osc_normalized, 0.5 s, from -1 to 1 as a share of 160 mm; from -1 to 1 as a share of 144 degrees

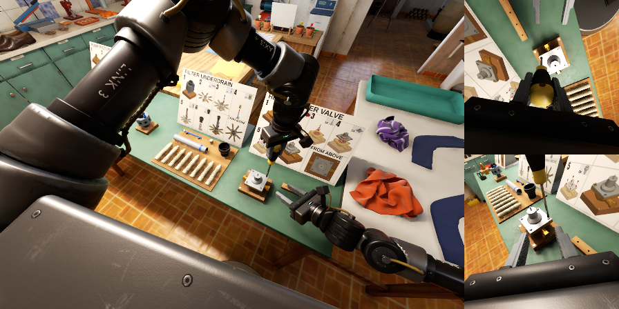R 449 -65 132, 55 72 -43, 79 -61 0, 46. L 525 6 232, 0 0 -100, -65 76 0, 33. Base. Camera 121 24 706, 58 20 -79, 32 -95 0

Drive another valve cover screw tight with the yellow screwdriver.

[0.000, 0.000, 0.000, 0.000, 0.000, 0.000, 0.16, 0.018, -0.005, 0.038, -0.001, 0.001, 0.328, 1.00, 0.000, 0.000, 0.000]
